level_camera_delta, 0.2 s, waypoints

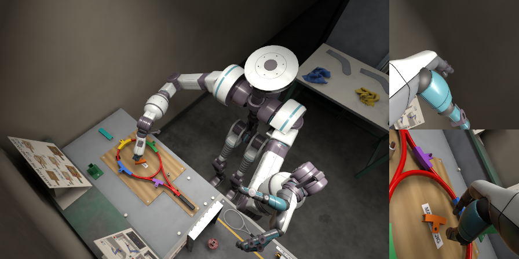R -312 1505 790, -31 95 5, -14 1 -99, 21, tips 22 29 153, 23 87 155, 9 55 93. L 169 691 180, -99 -16 -3, 2 -31 95, 119, tips 21 14 152, 30 -130 154, 6 -130 154. Base. Camera 1596, 4 83 56, 100 -5 0

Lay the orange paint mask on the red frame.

R484511487499466509499t500500500i500500500m500500500 L500499499500500499500t500500500i500500500m500500500 B499500500
